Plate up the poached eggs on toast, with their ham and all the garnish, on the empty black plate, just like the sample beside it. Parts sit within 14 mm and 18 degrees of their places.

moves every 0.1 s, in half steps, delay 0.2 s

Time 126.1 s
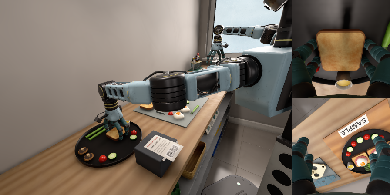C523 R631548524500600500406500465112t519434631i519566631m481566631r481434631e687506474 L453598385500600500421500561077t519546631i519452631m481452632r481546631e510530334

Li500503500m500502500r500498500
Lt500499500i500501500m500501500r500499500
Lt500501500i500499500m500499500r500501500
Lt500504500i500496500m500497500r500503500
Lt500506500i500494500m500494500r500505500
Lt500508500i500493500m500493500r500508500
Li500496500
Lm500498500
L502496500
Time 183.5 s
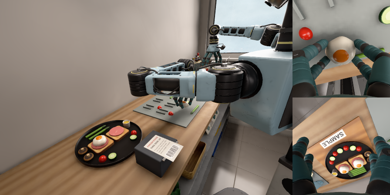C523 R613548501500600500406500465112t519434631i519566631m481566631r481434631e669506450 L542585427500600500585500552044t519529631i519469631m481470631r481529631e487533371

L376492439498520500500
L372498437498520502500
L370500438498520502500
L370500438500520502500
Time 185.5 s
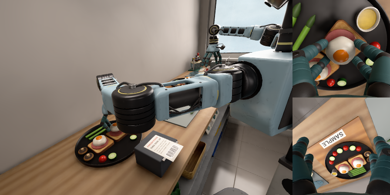C523 R613548501500600500406500465112t519434631i519566631m481566631r481434631e669507450 L452592386501600500600499505044t519529631i519469631m481470631r481529631e488532318

L502500500
hold
hold
hold
hold
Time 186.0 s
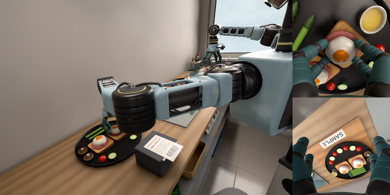C523 R613548501500600500406500465112t519434631i519566631m481566631r481434631e669507450 L452593386500600500600500505044t519529631i519469631m481470631r481529631e488532318

L504496499
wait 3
Li500504500m500504500r500497500
Lt500499500i500501500m500501500r500499500
Lt500501500i500499500m500499500r500501500
Lt500503500i500497500m500497500r500503500
Lt500504500i500496500m500496500r500504500
Li500497500m500497500
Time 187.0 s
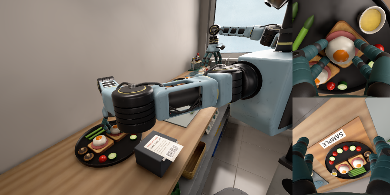C523 R613548501500600500406500465112t519434631i519566631m481566631r481434631e669507450 L452593386500600500600500505046t519531631i519468631m481469631r481531631e488532318

Li500499500
hold
L502496500
L504486499
L505472503
L514452511
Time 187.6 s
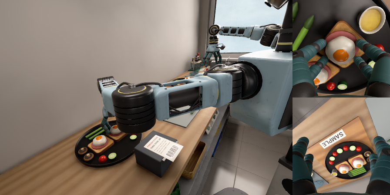C523 R613548501500600500406500465112t519434631i519566631m481566631r481434631e669507450 L452592386500600500600500505052t519534631i519465631m481466631r481533631e488532318

L525438526
L548444550
L569460572
L585480589
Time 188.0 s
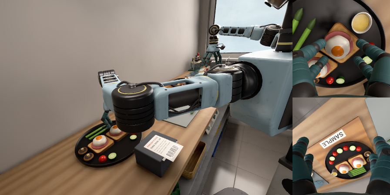C523 R613548501500600500406500465112t519434631i519566631m481566631r481434631e669507450 L456584390500600501600500505052t519534631i519465631m481466631r481533631e488532319

L592492596
L595496600500500500500e479504580
Re498496500 L597498601e482500587
L597498601e486498594
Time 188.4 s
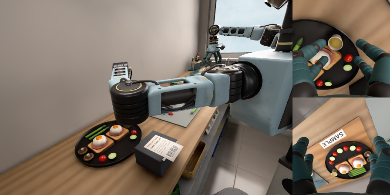C523 R613548501500600500406500465112t519434631i519566631m481566631r481434631e669507450 L471582406500600500600500505052t519534631i519465631m481466631r481533631e484533330

L597498599e491500602
L597498599e496502605
L595500600e503502609
L592506596e511502610
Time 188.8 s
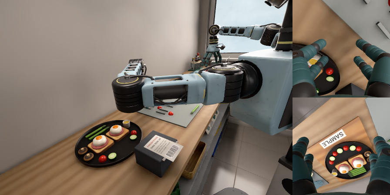C523 R613548501500600500406500465112t519434631i519566631m481566631r481434631e669506450 L487581423499600499600501505052t519534631i519465631m481466631r481533631e482533347

L587512593500502500500
L582520584
L574526575
L556524558
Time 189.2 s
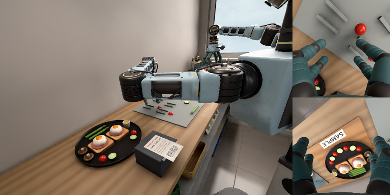C523 R613548501500600500406500465112t519434631i519566631m481566631r481434631e669506450 L502583439499600499600501504052t519534631i519465631m481466631r481533631e485533365

L538518539
L520510521
hold
L504500499502500500500
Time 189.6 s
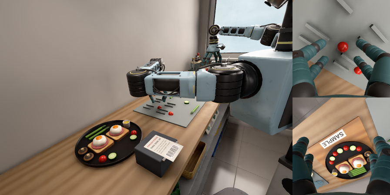C523 R613548501500600500406500465112t519434631i519566631m481566631r481434631e669506450 L510587448499600499600501504052t519534631i519465631m481466631r481533631e489535374

hold
hold
hold
hold
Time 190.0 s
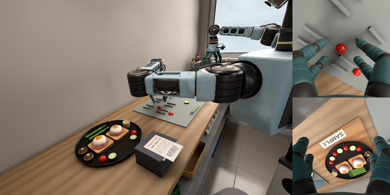C523 R613548501500600500406500465112t519434631i519566631m481566631r481434631e669506450 L510587448500600500600500504052t519534631i519465631m481466631r481533631e489535374

hold
L500500498
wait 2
L500506498t500495500i500505500m500505500r500495500
L500512498
L500520498t500495500i500505500m500505500r500495500
L500526498t500496500i500505500m500505500r500495500
L501530496t500497499r500497499
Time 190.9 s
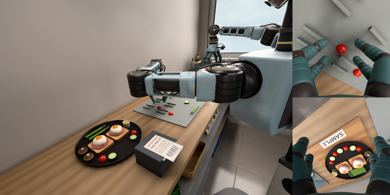C523 R613548501500600500406500465112t519434631i519566631m481566631r481434631e669506450 L510589448500600500600500504044t519530631i519469631m481469631r481530631e489536374

L501532496502500500500t500494498i500509498m500509498r500491498
L502530498t500498500i500503500m500503500r500497500
L502526498t500501500i500500501m500500501r500501500
L500516498t500502501i500498501m500497501r500503501
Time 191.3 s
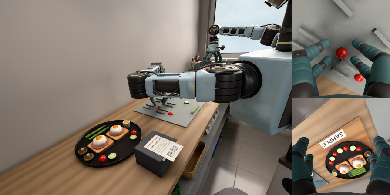C523 R613548501500600500406500465112t519434631i519566631m481566631r481434631e669506450 L510594448500600500600500504032t519524630i519475630m481476630r481524630e489538374

L502508498m500498500
hold
hold
hold
